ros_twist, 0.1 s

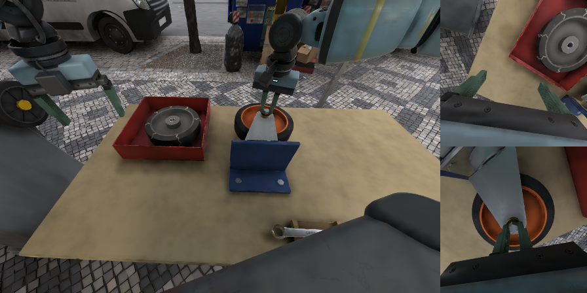R 571 -288 127, 1 0 -100, 62 79 1, 18. L 585 183 197, 0 1 -100, -1 -100 -1, 110. Base. Camera 214 -23 425, 63 -19 -76, -29 -96 0

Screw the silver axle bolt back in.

right_twist: {linear: {x: 0.000, y: 0.000, z: 0.000}, angular: {x: 0.01, y: 0.02, z: -2.06}}
right_gripper: {position: 0.000}
left_twist: {linear: {x: 0.000, y: 0.000, z: 0.000}, angular: {x: 0.00, y: 0.00, z: 0.00}}
left_gripper: {position: 0.110}
cmd_vel: {linear: {x: 0.000, y: 0.000}, angular: {z: 0.00}}
